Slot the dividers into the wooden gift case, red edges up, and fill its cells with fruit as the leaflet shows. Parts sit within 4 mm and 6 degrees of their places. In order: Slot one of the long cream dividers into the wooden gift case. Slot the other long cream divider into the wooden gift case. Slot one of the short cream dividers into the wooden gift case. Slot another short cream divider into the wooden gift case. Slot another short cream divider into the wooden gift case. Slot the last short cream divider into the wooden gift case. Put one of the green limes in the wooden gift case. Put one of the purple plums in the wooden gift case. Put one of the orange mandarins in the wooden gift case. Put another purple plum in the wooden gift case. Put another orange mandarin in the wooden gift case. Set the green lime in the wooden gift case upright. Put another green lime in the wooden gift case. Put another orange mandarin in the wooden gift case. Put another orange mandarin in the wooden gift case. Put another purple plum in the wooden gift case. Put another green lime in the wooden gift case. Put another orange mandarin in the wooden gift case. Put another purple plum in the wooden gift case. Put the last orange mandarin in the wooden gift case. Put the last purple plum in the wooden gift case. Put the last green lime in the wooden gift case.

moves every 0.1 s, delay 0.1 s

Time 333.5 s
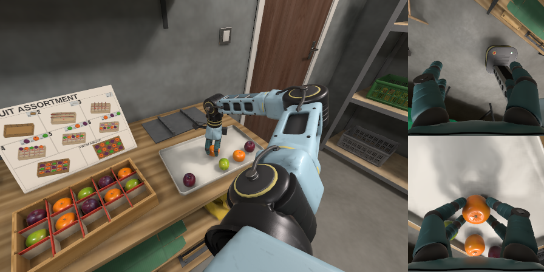C538 R510623395500600500521500598031t519477630i519524630m481526631r481474631e561545343 L397560176500600500546500589112t519566631i519434631m481434631r481566631e450519123 E438538

R497448496500499500500
R487449487500496500500
R474456476500493500500
R461471464500490500500
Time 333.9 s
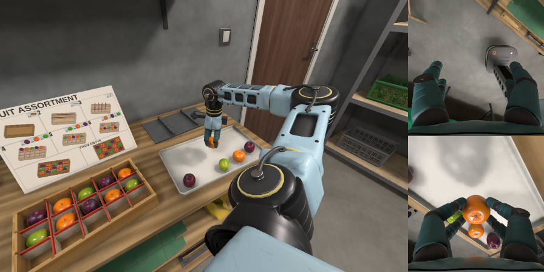C538 R507609393500600500518500598031t519477630i519524630m481526631r481474631e563544341 L397561176500600500546500589112t519566631i519434631m481434631r481566631e450519123 E438538

R452484455500488500500
R446493450500487500500
R444498448499487500500
R443499447499487500500
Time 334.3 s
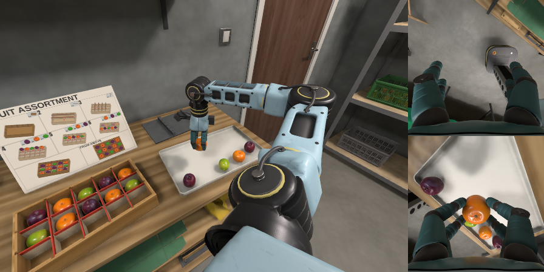C538 R492605379500600501505499600031t519477630i519524630m481526631r481474631e560546344 L397561176500600500546500589112t519566631i519434631m481434631r481566631e450519123 E438538

R443500447499486501500
R443500447500486501500
R444500447500486501500
R444499447500486501500
